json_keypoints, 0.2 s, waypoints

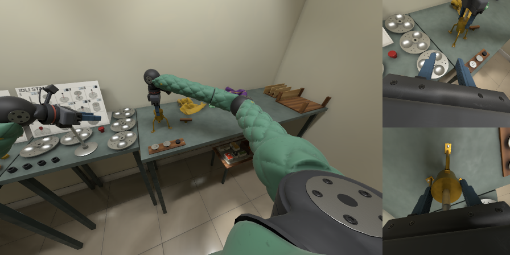R 853 -246 126, 0 0 -100, -91 40 0, 58. L 758 63 240, 43 -72 -54, -86 -52 0, 43. Camera 138 -47 539, 67 -42 -61, -53 -85 0
{"right": {"points": [853.5, -245.8, 246.2, 889.1, -262.2, 126.2, 817.5, -230.5, 126.2]}, "left": {"points": [705.6, 149.4, 305.1, 730.8, 47.0, 239.8, 784.7, 79.7, 239.8]}}

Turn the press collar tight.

{"right": {"points": [853.9, -245.6, 246.5, 898.5, -266.0, 126.5, 808.7, -226.3, 126.5]}}
